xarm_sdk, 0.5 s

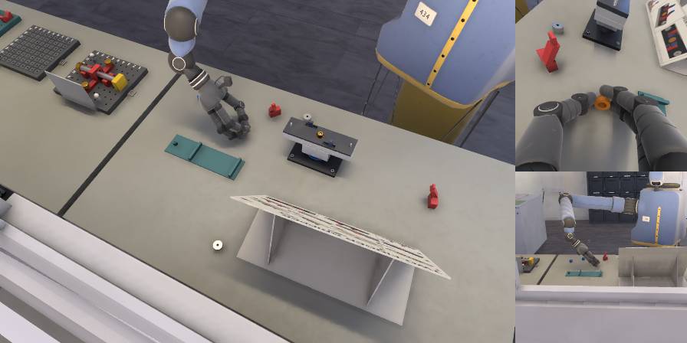R 726 -221 882, -21 66 -72, 83 51 22, 11, tips 0 -19 176, 15 6 176, -15 23 178. Base. Camera 1088 376 1746, -29 -44 -85, -77 63 -6
arm.set_servo_cartesian([726.2, -220.8, 881.5, 162.8, -41.4, 133.0])
arm.set_gripper_position(62)
arm.move_thumb(0.0, -19.1, 175.9)
arm.move_index(15.2, 6.3, 176.4)
arm.move_middle(-15.2, 22.9, 178.1)
base.move(0.0, 0.0, 0.0)

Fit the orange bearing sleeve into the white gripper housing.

arm.set_servo_cartesian([724.8, -216.6, 881.2, 173.8, -17.7, 127.5])
arm.set_gripper_position(0)
arm.move_thumb(0.0, -14.3, 174.3)
arm.move_index(15.2, 4.6, 175.6)
arm.move_middle(-15.2, 15.0, 176.1)
base.move(0.0, -0.1, 0.0)
